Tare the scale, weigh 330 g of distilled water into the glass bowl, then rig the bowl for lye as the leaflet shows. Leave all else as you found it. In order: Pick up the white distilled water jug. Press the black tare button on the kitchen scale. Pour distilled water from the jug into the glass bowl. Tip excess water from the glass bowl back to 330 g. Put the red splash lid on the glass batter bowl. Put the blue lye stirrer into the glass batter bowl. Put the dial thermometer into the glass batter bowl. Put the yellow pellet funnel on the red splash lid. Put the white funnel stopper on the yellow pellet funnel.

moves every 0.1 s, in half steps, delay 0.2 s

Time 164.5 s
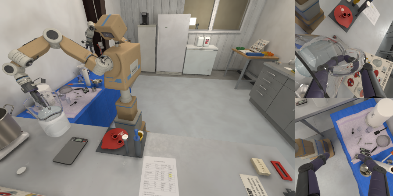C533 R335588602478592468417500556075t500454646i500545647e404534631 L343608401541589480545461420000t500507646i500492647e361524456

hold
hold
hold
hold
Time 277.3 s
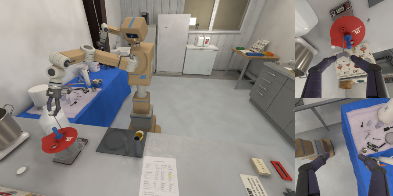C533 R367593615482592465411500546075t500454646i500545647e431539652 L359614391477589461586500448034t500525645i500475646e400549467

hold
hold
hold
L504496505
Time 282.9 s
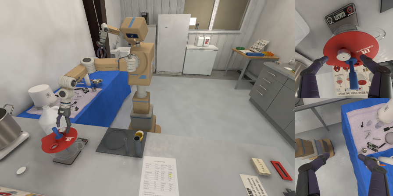C533 R367593615482592465411500546075t500454646i500545647e431539652 L360648392477589461586500448084t500551646i500450647e395569468

L588472506510474493500
L607486506510472493500e501488506
L614496507509474491500
L614502507507476492500
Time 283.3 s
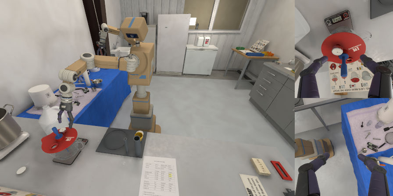C533 R367593615482592465411500546075t500454646i500545647e431539652 L369639393482591463590500456085t500551646i500449647e396562470

L615504504505478493500
L615508504505480493500
L615510504504482494500
L618512505504482494500
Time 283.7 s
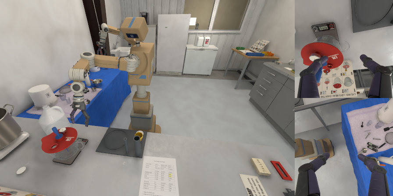C533 R367593615482592465411500546075t500454646i500545647e431539652 L392640394492593465596498472085t500551646i500449647e396561470

L616510506502482495500
L616512506502484495500
L614514505502484495500
L612516506500484496500
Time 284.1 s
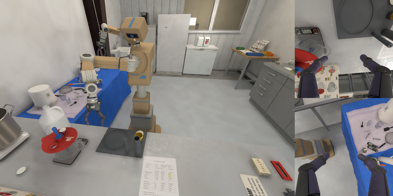C533 R367593615482592465411500546075t500454646i500545647e431539652 L416642394500594467599495485085t500551646i500449647e397562465

L614516507498482496500
L614516507498482496500
L612518506499484498500
L613522508499484498500
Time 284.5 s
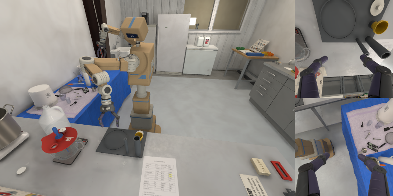C533 R367593615482592465411500546075t500454646i500545647e431539652 L439646395506594467600492496085t500551646i500449647e400565454

L613524508496482497500
L611524508495482498500
L608528512493480499500
L603536515491476500500
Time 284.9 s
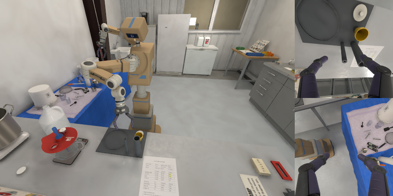C533 R367593615482592465411500546075t500454646i500545647e431539652 L462651396511594467599491508085t500551646i500449647e409568438

L596542518489472501500
L554546520485470505500
L511546523483470506500
L480534523485478505500
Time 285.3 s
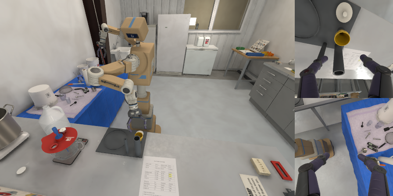C533 R367593615482592465411500546075t500454646i500545647e431539652 L483659398517592464597493525085t500551646i500449647e423573424

L470518517490486503500
L478508509495492503500
L493502503
L503498501500500500500
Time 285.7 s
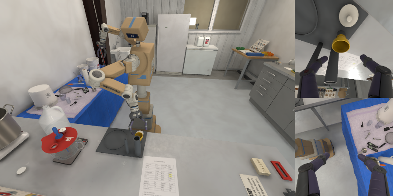C533 R367593615482592465411500546075t500454646i500545647e431539652 L482667401519588457591500541086t500551646i500449647e421577426

hold
hold
hold
hold
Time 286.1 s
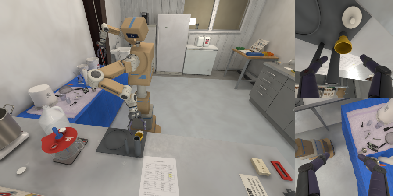C533 R367593615482592465411500546075t500454646i500545647e431539652 L481668402519588457591500542086t500551646i500449647e419577427

hold
L503506501t500492500i500505500
L504516500
L504528498t500494500i500505500
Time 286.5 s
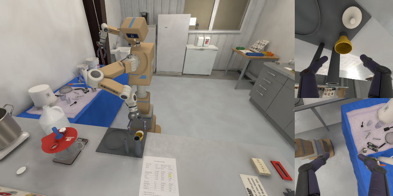C533 R367593615482592465411500546075t500454646i500545647e431539652 L481668402520588457591500542086t500551646i500449647e419577427

L504538498t500499500i500505500
L502540499t500501500i500505500
L503534501t500505500i500505500
L503522501i500505500
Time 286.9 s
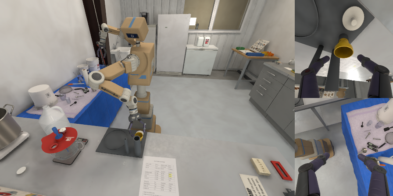C533 R367593615482592465411500546075t500454646i500545647e431539652 L481674401519588457591500542073t500544646i500455647e420581427

L503512501i500505500
Li500505500
Li500505500
Li500505500
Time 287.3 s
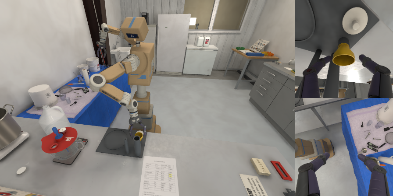C533 R367593615482592465411500546075t500454646i500545647e431539652 L481679401519588457591501542071t500548646i500461647e420585427

Li500505500
Li500505500
Li500505500
Li500505500
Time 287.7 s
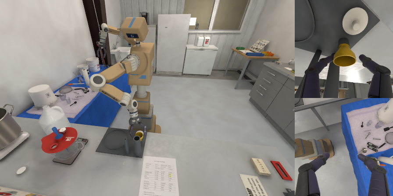C533 R367593615482592465411500546075t500454646i500545647e431539652 L481680401519588457591500542066t500549646i500466647e420585427

Li500505500
Li500505500
Li500505500
Li500505500
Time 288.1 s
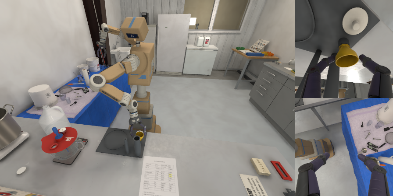C533 R367593615482592465411500546075t500454646i500545647e431539652 L481680401519588457591500542061t500549646i500471647e420585427

Li500505500
Li500505500
Lt500495500i500505498
Lt500489500i500512496
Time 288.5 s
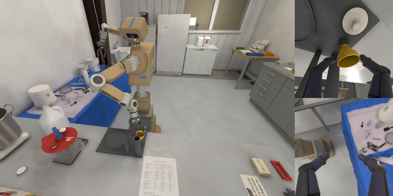C533 R367593615482592465411500546075t500454646i500545647e431539652 L481680401519588457591500542056t500549646i500476647e420585427

Lt500484499i500519493
Lt500485499i500519493
Lt500485499i500521493
Lt500485499
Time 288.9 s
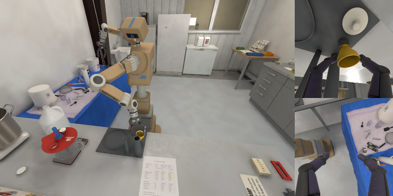C533 R367593615482592465411500546075t500454646i500545647e431539652 L481680401519588457591500542052t500546646i500478646e420585427

hold
hold
L503490501
L503480501
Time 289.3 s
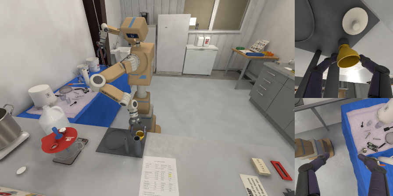C533 R367593615482592465411500546075t500454646i500545647e431539652 L481680401520588457591500542051t500546646i500478646e420585427

L504466503
L501452502
L498446501
L488444499500502500500
